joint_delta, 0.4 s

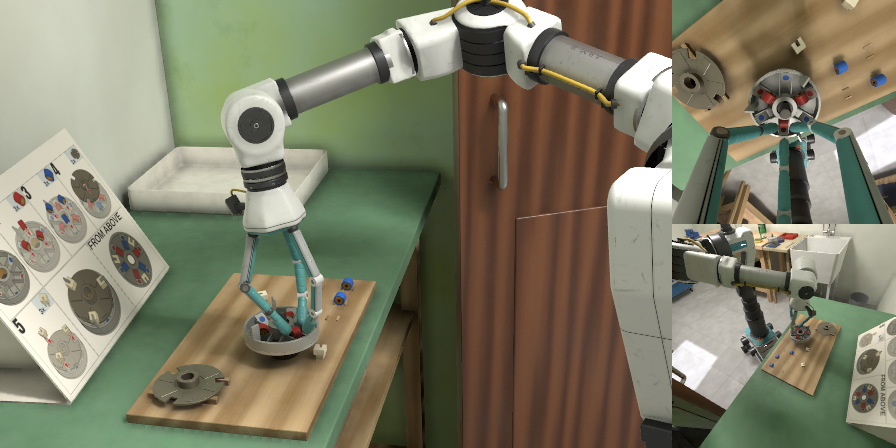R joints 110 18 -114 74 -63 81 -4, 560 5 76, -17 1 -99, -58 -81 9, 20, tips 0 -16 199, 15 8 199, -14 8 200. Torso joints 285. Base. Camera -205 874 722, 57 -72 -40, -80 -60 -6

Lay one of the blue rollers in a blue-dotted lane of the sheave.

R547547473497495481615505t500497500i502501500m497501500 T499 B500500500
